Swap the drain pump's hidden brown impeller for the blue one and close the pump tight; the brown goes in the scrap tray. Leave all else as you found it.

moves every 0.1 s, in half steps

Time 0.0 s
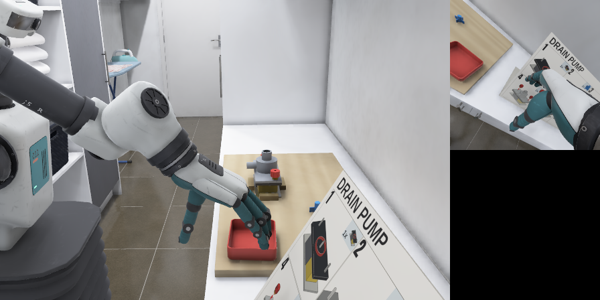C519 R497580382500600500600500502096t515488623i521606624m504606625r487607622l472604602e402494360

R498496502
R498492502
R498482502e497492493
R495470503500500498500e495478491
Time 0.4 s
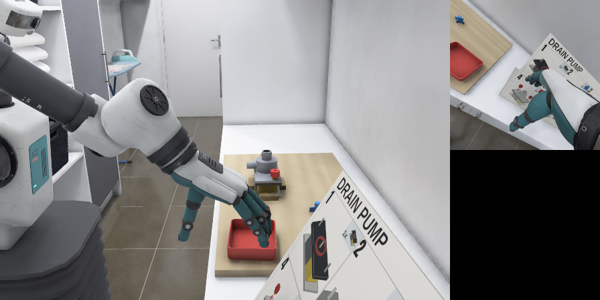C519 R497578381501600500600499502096t515488623i521606624m504606625r487607622l472604602e402494360

R495454503e493466491
R491438503499500496500e486456496
R490420502499500494500e473446502
R488418502e471448502
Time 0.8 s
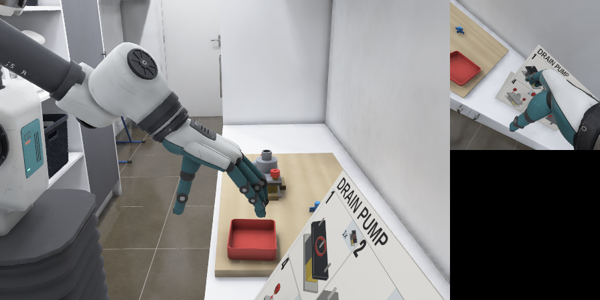C519 R495565381504600500600496501096t515488623i521606624m504606625r487607622l472604602e398484361

R490424502501500496500e474450496
R491434503501500496500e481454493
R491436503e483456491
R492438501498500498500e483456491
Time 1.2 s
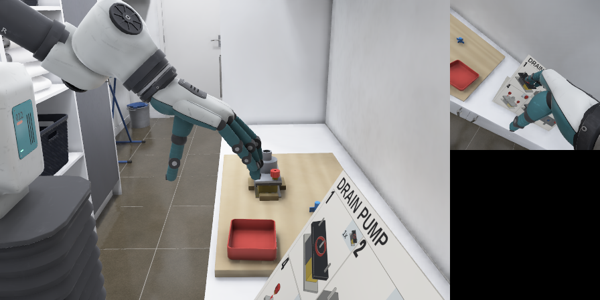C519 R493551381507600501600493501096t515488623i521606624m504606625r487607622l472604602e394473361

R491436503498500498500e485454492
R493436503498500498500e485454492
R493434503500500498500e485454492
R493434503500500498500e485454492
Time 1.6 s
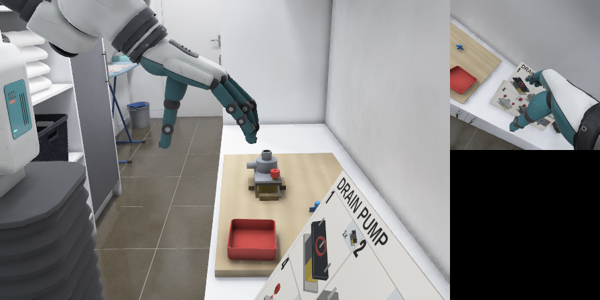C519 R492538381509600501600491501096t515488623i521606624m504606625r487607622l472604602e391462361

R495438503500500498500e489456492
R495440503e491456493
R495442503500500498500e491456491
R497446504e493458491
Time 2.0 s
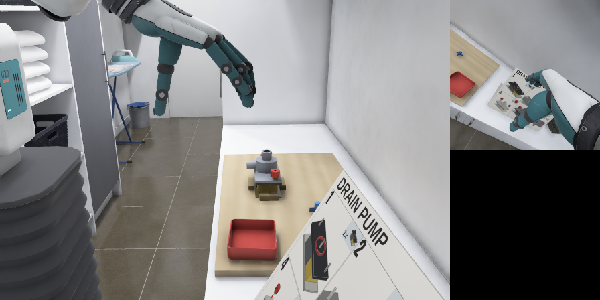C519 R491527381510599501599490501096t515488623i521606624m504606625r487607622l472604602e389452361

R497460504e500466484
R500474502e503478480
R500488502
hold
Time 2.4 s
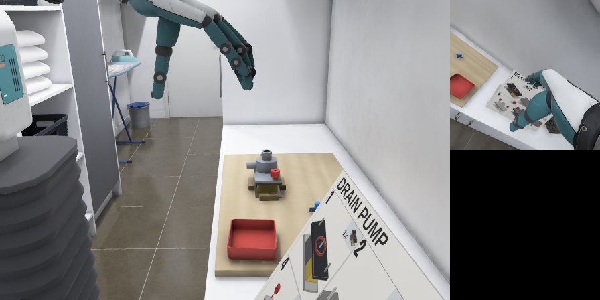C519 R491523381510599501599490501096t515488623i521606624m504606625r487607622l472604602e389446359

hold
hold
hold
hold
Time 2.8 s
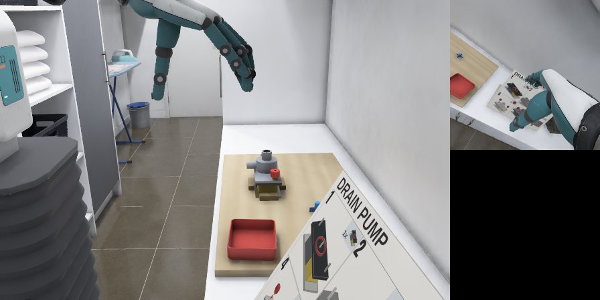C519 R491523381510599501599490501096t515488623i521606624m504606625r487607622l472604602e389447359

B500503503
B501512509
B502524518
B503536527
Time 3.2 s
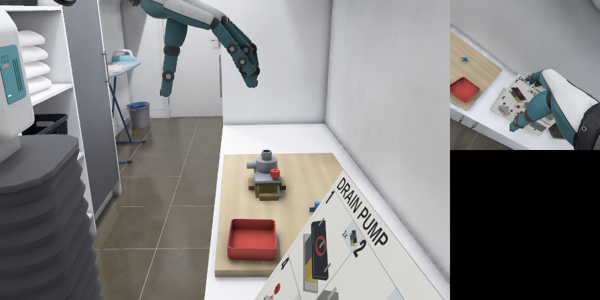C519 R494523391510599502599489505096t515488623i521606624m504606625r487607622l472604602e392446366

B503546534
B503554541
R501496504498500500500 B503560546
B503563548
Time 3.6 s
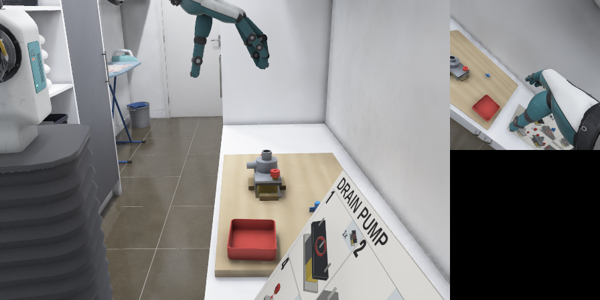C519 R501523433510599502598490518096t515488623i521606624m504606625r487607622l472604602e402446392

B503565549
B503564548
B503559545
B503553541
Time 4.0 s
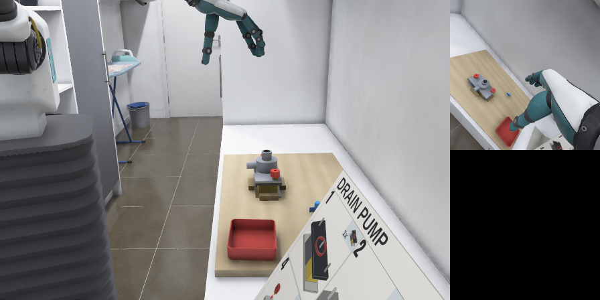C519 R502523478510599503594490531096t515488623i521606624m504606625r487607622l472604602e411447422

B502546535
B502536527
B502523518
B501511509
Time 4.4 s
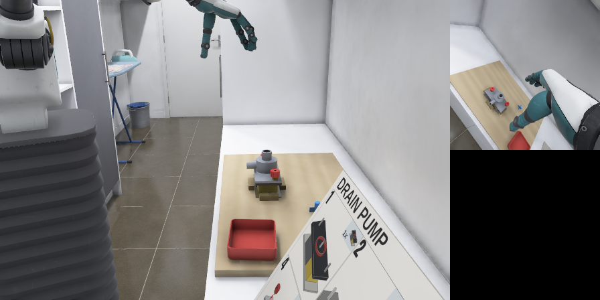C519 R500522502510599504592490538096t515488623i521606624m504606625r487607622l472604602e413447441

hold
hold
hold
R496496507
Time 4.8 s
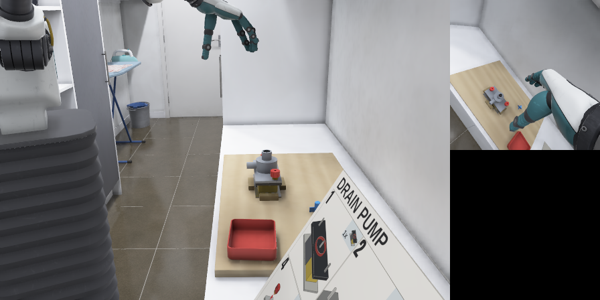C519 R501523499509599505592490538096t515488623i521606624m504606625r487607622l472604602e414447442

hold
hold
hold
hold
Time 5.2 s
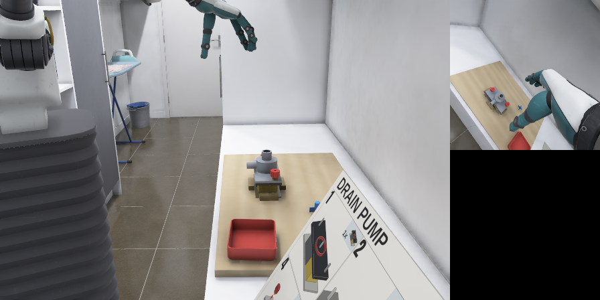C519 R500523501510599504592490538096t515488623i521606624m504606625r487607622l472604602e413446443

hold
E489505
E463517
E430532
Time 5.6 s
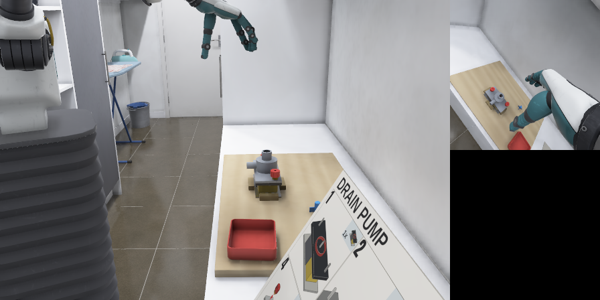C519 R500523500510599504592490538096t515488623i521606624m504606625r487607622l472604602e413447443

E399547
R498498504 E379556
E373558
E385553
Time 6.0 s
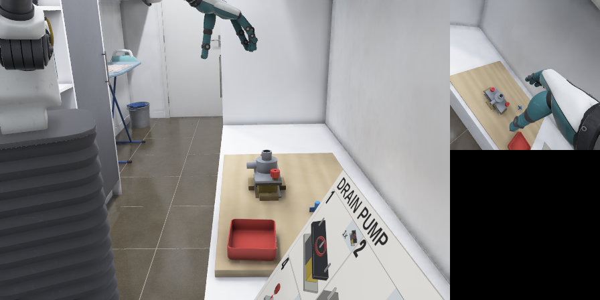C519 R500523501510599504592490538096t515488623i521606624m504606625r487607622l472604602e413447443

E411541
E447524
hold
hold
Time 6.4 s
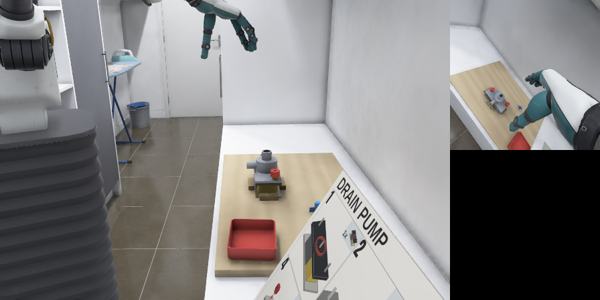C519 R500523501510599504592490538096t515488623i521606624m504606625r487607622l472604602e413447443

hold
hold
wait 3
Ri499500500m500491500r500498500
Ri497500500m500470494r500475500l501490505
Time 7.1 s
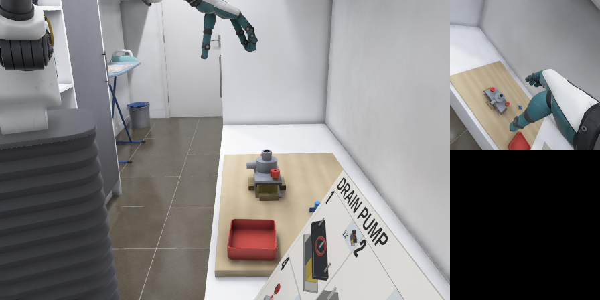C519 R500523501510599504592490538096t515488623i520606624m504600625r487604622l472604602e413447443

Ri495500500m501448474r501445484l504460505
Ri495500500m502451454r502442458l507438483
Rm502472458r502464448l506450456
Rr501489464l503478457
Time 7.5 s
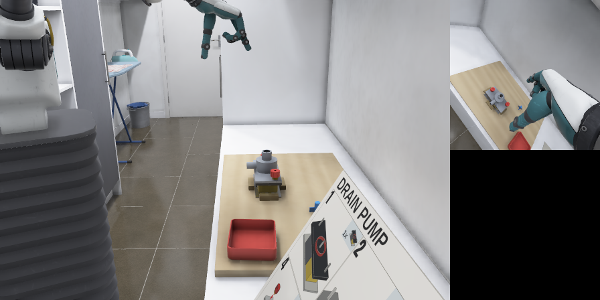C519 R500523501510599504592490538072t515488623i515605624m506544578r489540574l479538575e413447443

Rr501499485l500499478
Rr500501496l500501494
Rr500500499l501500498
Rl501500498
hold
R498496501l500500498
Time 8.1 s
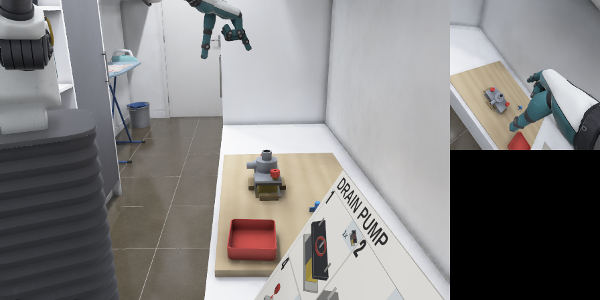C519 R500523501510599504592490538072t515488623i515605624m506543575r490540566l479539561e413447443

R501494497499500498500
R505490494501500497500l500500499
R510486491501500497500
R512484486503502495500
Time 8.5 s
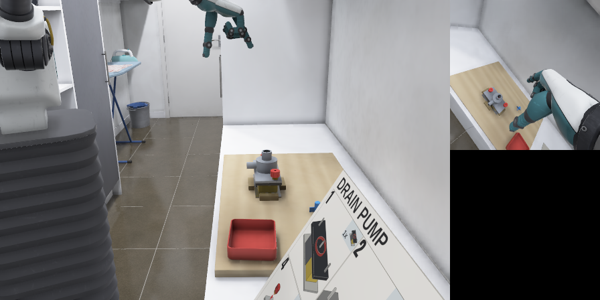C519 R502521499511599505592488538072t515488623i515605624m506543575r490540566l479539560e413448440

R516482483502502493500
R518480478502502493500
R519480473502502493500
R520480469504502492500
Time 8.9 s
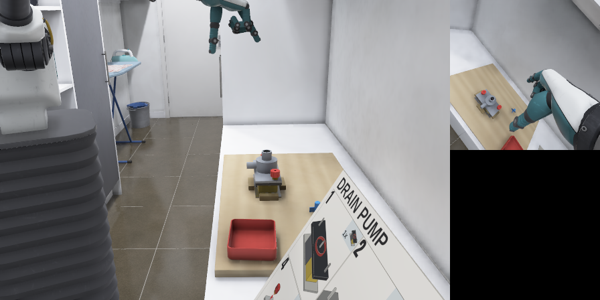C519 R506518493516598507591483537072t515488623i515605624m506543575r490540566l479539560e414453433

R524480463504504492500
R525480459504504492500
R526482456504504492500
R527486454506504492500
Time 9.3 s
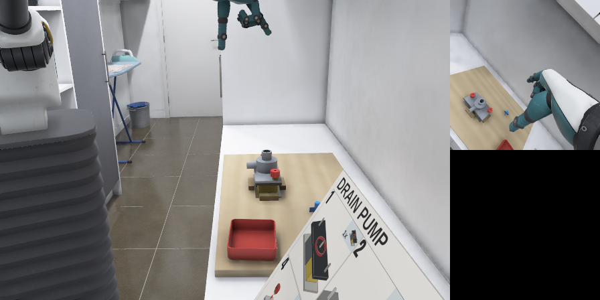C519 R511514484521597510591477533071t515488623i515605624m506543575r490540566l479539560e415463423

R528490449506506492500
R528494447505508494500
R527502445505508494500
R528508447505506496500
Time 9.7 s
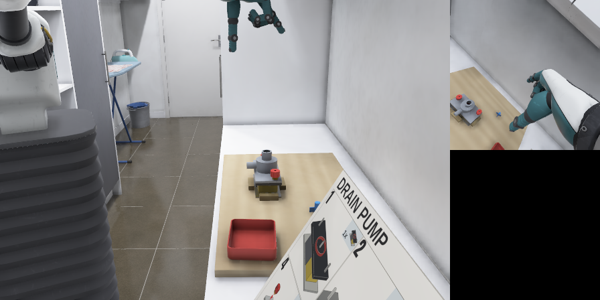C519 R517514473526596513592471528071t515488623i515605624m506543575r490540566l479539560e417478412

R528516447506506498500
R526522450506506498500
R526532454506506500500
R525540459505506503500
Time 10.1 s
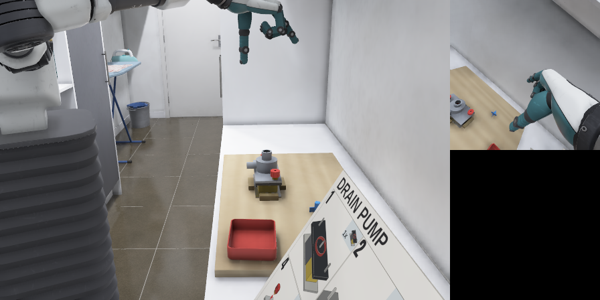C519 R523520462527595517593470523071t515488623i515605624m506543575r490540566l479539560e420498406

R525546465506504505500
R523552474506504506500
R522558483506502506500e528606514
R518564490505500509500e531612526
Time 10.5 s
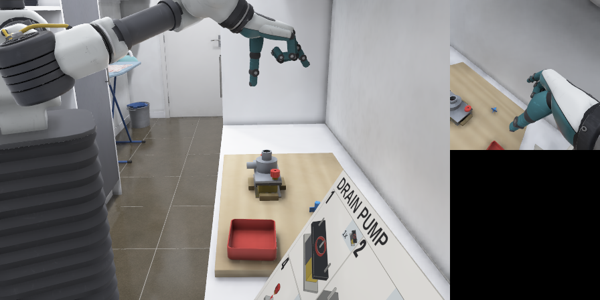C519 R527532457523595521594473520071t515488623i515605624m506543575r490540566l479539560e425518406

R517568501505498511500
R516568510505498511500
R512570524506496513500
R508568531504492513500
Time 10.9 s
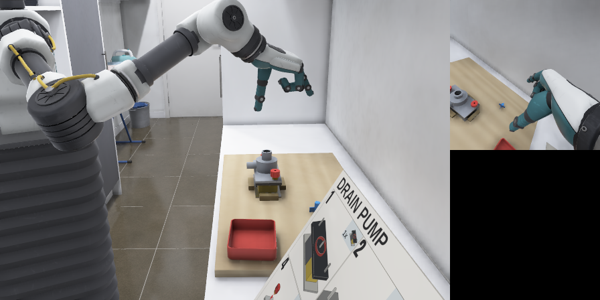C519 R530547459514596526596480521071t515488623i515605624m506543575r490540566l479539560e431538414

R506566540504490513500
R506564546504490513500
R503560551506490513500
R498556555505488511500
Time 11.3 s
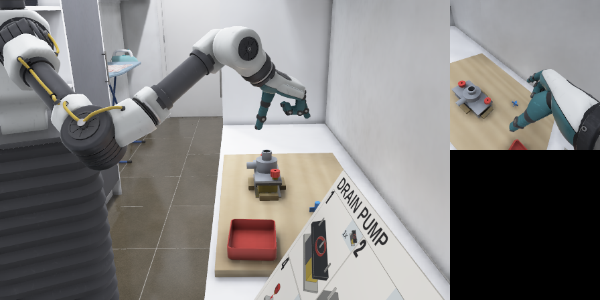C519 R531560469503595530595488528071t515488623i515605624m506543575r490540566l479539560e437553426

R495550558504486511500
R494544561504486511500
R492536561503486510500
R491532559502488508500
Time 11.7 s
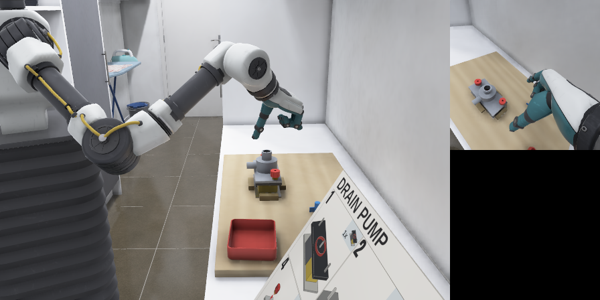C519 R530569481493594532593495537071t515488623i515605624m506543575r490540566l479539560e441562439

R490528555502488508500
R489524552502488508500
R489516545502490506500
R489512539501490504500
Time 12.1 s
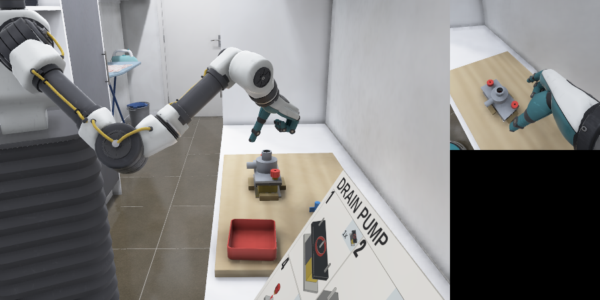C519 R528575491486593533590499544071t515488623i515605624m506543575r490540566l479539560e443567448

R491510532501492504500
R493506525501494504500
R493502519501496502500
hold
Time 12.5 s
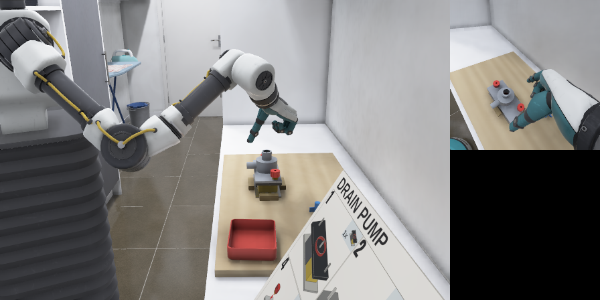C519 R527576495482593533588500548071t515488623i515605624m506543575r490540566l479539560e444568453

R495498506
hold
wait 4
R496494501
R494492502
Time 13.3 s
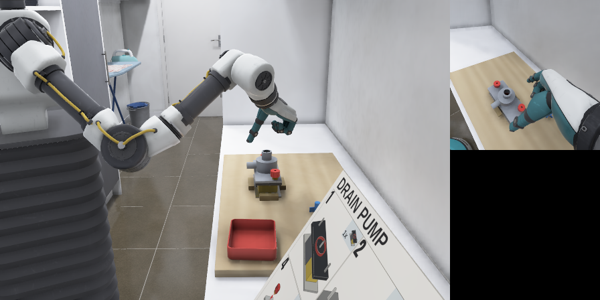C519 R527576496482593533588500548071t515488623i515605624m506543575r490540566l479539560e444568454

hold
hold
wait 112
R499502503496512501500t500510502i500484502
R499510503492526500500t500512502i500483502
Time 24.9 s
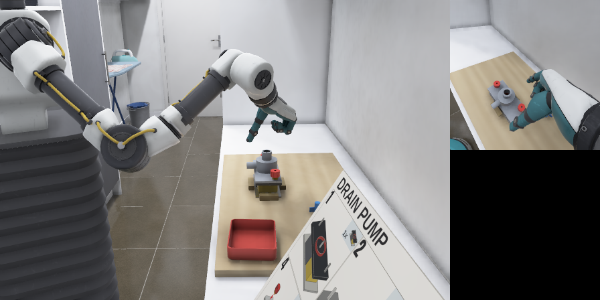C519 R527576496483593532589501545067t515490624i515601625m506543575r490540566l479539560e444569454

R499518503485538500500t500514501i500486501
R500522500484546501500t500510500i500489500
R501526502482552502500t500509500i500490500
R503526501480554502500t500509500i500490500
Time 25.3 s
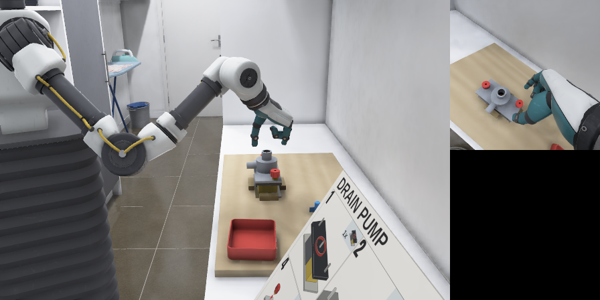C519 R527581495491596527599505516041t515506625i515582626m506543575r490540566l479539560e441576463

R501528502478556503500t500509500i500495500
R503528501477556501500t500508500i500497500
R503530501477556501500t500502499i501493499m500500499r500500499
R503528503477556501500t501518497i502478495m500500497r500501498l500501498
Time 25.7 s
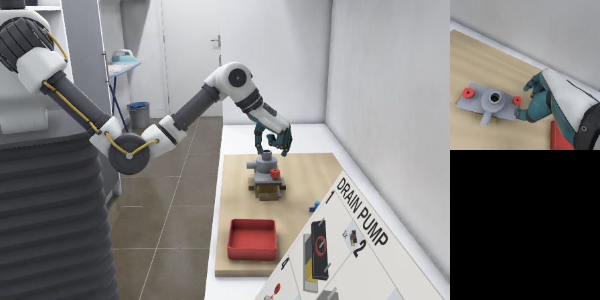C519 R529588495498599515597506476029t515515625i515575626m506543574r490540566l479539560e438580481

R503524503480552502500t500504499i500496499m499500500r500501500l500500499
R501522504482546502500t500499500i499508501m500500501r500500501
R501518502485536500500
R501512502489526499500
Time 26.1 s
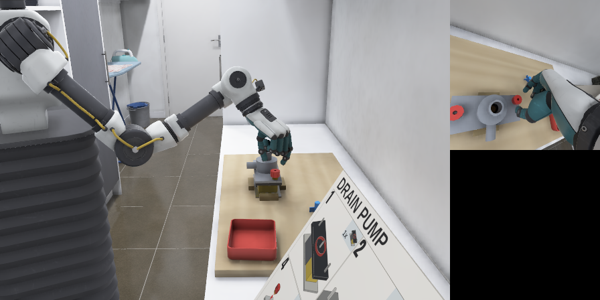C519 R530593495500600503584502446024t515519624i515574625m506543574r490540566l478539559e438579493

R500506500494516500500i500502500
hold
hold
R496498501
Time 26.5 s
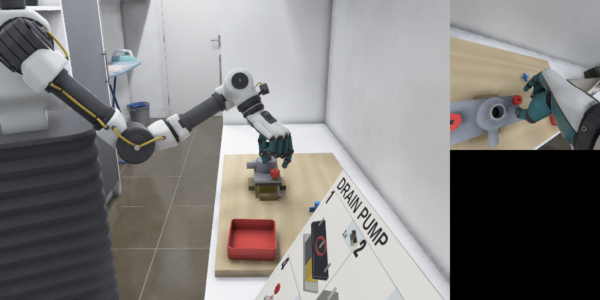C519 R530594494500600500580500440026t515518624i515576625m506543574r490540566l478539559e438578495

hold
hold
hold
R498508501t500505500i500496500
R498520501
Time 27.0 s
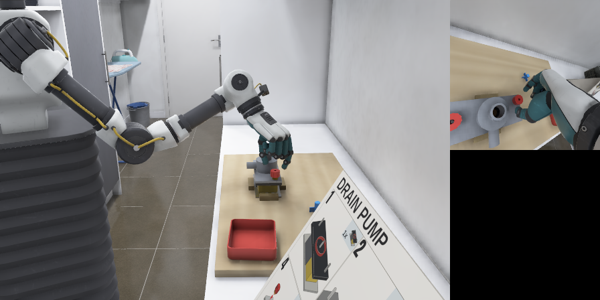C519 R530596494500600500580500441023t515520624i515574625m506543574r490540566l478539559e438579495

R498526501t500505500i500496500
R500520500t500504500i500496500
R498516501i500496500
R496510501t500503500i500496500
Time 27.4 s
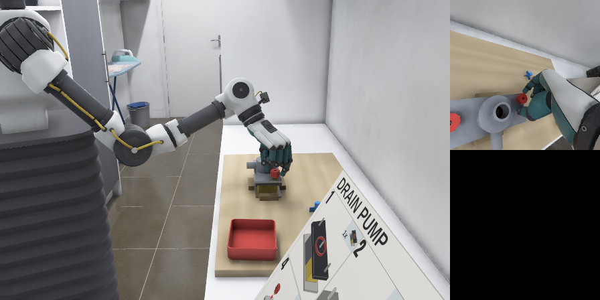C519 R530601494500600500580501441016t516525624i515569625m506543574r490540566l478539559e436580494

R496504501497498499500t500503500i500496500
R498498501497496499500t500503500i500496500
R498496501500494500500t500504500i500496500
R498494501502494499500t499504500i500496500
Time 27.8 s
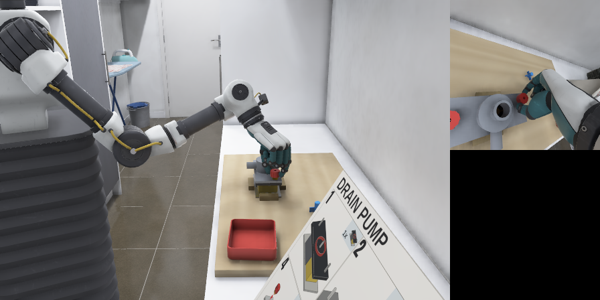C519 R530601494500600500582500443011t516528624i515565626m506543574r490540566l478539559e436580494

R496496501500492500500i499500500
R496496501500488500500t500506498i501492498m500500499r500500499
R498496501500470500500t501514496i502484495m500500497r500500497l501501498
R498496501500448500500t502521493i504477492
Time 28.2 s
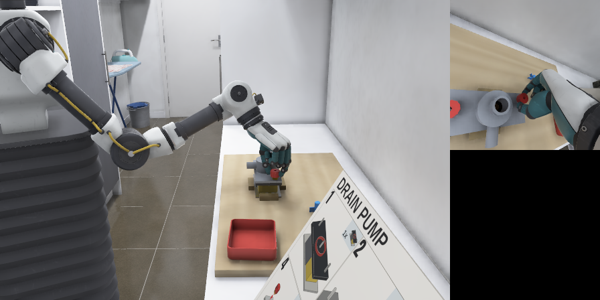C519 R530601494500600500590500457008t516530624i515563625m507543572r490540564l479539558e435581492

R498496501500424500500m500500497r500500497l501501497
R498496501500408500500t501521493i504478492m500500497r500500497
R496496501502398499500m500500497r500500497l500500498
R497496503502396499500m500500497r500500497l500500498
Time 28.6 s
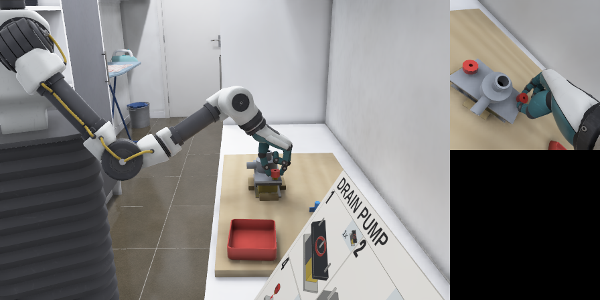C519 R530601494500600499598500520007t516531624i516563625m507544568r490540561l479540555e434583478

R497496503502398499500
R497496503502406499500m500500497r500501497l500501498
R496496501502438499500
Rm500500497r500501498l500501498
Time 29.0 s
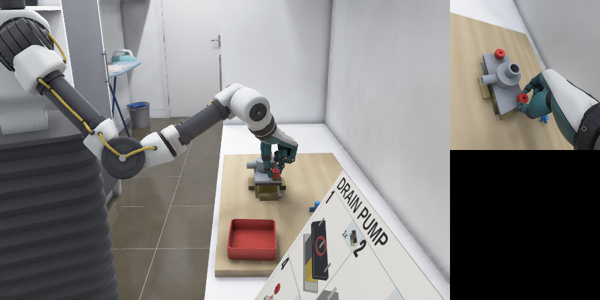C519 R530601494500600500574500567008t516531624i516563625m507544565r490541558l478541553e439578466

hold
R497496503500500500500m500501498r500501499
hold
hold
R496496501500498500500t501511497i501489497
